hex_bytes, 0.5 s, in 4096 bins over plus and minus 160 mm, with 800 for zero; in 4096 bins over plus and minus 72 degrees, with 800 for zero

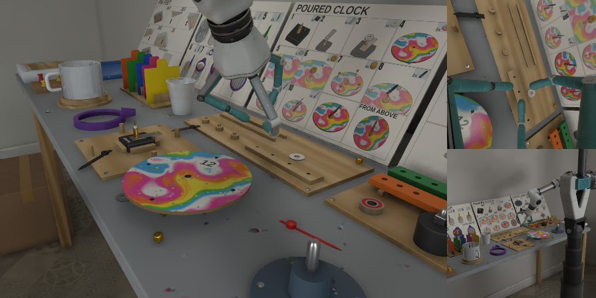R 72 220 616, 29 86 43, 95 -19 -26, 36, tips 0 -24 167, 21 12 167, -21 12 167. Camera 284, 0 39 92, 100 0 0

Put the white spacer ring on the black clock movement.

7179B0AA688A55A915CB8800800800800800800800800800
